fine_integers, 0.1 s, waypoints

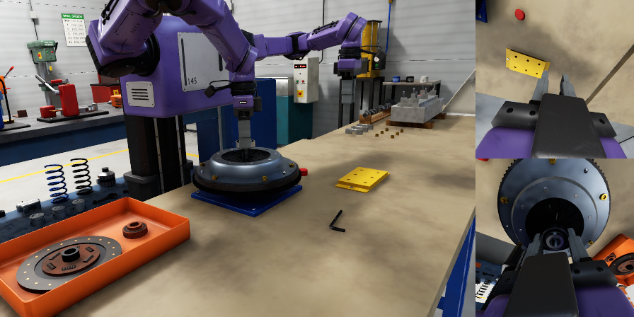R 264 -18 150, 0 0 -100, 58 -82 0, 51. L 409 344 221, 0 -1 -100, -9 100 -1, 26. Base. Camera 792 -745 361, -58 76 -28, 80 60 -5
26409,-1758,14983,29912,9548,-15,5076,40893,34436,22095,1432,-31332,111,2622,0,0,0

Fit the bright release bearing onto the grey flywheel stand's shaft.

26327,-1788,12941,29925,9475,25,4085,40876,34361,22087,1428,-31354,189,2622,37,0,2
